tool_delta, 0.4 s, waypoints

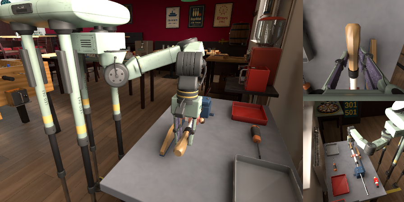R 106 324 485, 0 100 0, -90 0 43, 27. Base. Camera 1177, 0 36 93, 100 1 0

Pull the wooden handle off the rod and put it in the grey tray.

R514499500500500500473 B501499500
